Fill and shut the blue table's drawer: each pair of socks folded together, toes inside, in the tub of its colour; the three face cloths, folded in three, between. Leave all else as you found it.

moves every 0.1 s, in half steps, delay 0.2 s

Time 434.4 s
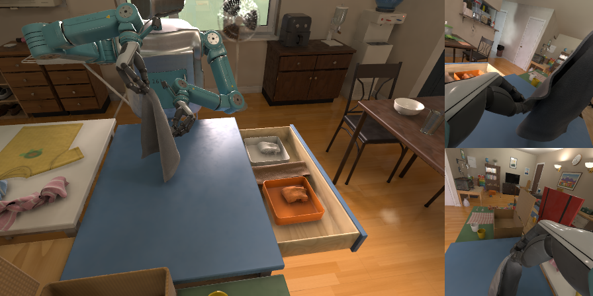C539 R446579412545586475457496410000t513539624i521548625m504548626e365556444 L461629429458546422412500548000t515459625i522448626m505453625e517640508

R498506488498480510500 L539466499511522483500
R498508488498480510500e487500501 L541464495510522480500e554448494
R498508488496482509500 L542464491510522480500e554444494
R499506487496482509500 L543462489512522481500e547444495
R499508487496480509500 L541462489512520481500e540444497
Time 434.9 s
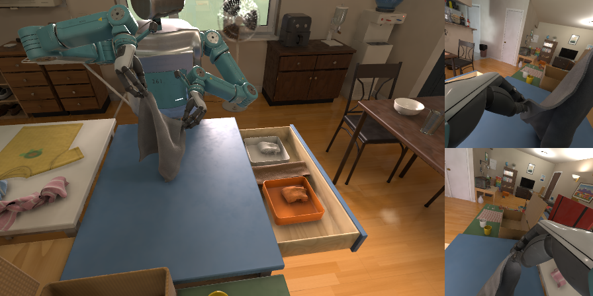C539 R445581410540590482475492404000t513539624i521548625m504548626e361557444 L471621430449560438425505566000t515459625i522448626m505453625e532629508

R499510487498480510500 L540462486509520482500
R500510489498482510500 L538462485509522482500
R503510488496482509500 L536462486510520480500
R501510487494482510500 L531464487509518478500
R500512489494484510500 L528464485508514475500
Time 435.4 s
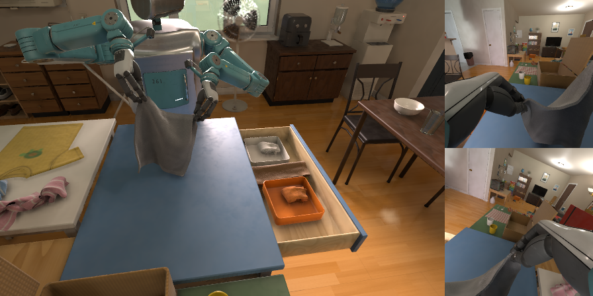C539 R445584407535593486493488401000t513539624i521548625m504548626e359559444 L482611427450574454441510580000t515459625i522448626m505453625e543615508

R499512491494484510500 L528466485505512472500
R499514491492484510500 L526468485505510472500
R502514490492486510500 L524466484505510472500
R502516490492486510500 L524466484503510471500
R502516490493484508500 L522468483503510471500
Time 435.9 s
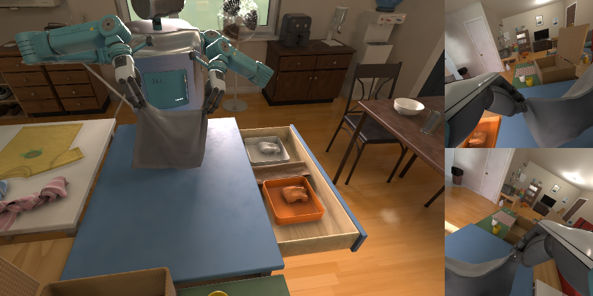C539 R445587404528595485510482402000t513539624i521548625m504548626e357561443 L490602424464587465455517588000t515459625i522448626m505453625e545603504

R501516492494484509500 L520470482505508472500
R501516492494486510500 L518470482504508474500
R500512494494490509500 L512478486502508479500
R502508496496494505500 L508486490502504486500
L504494495
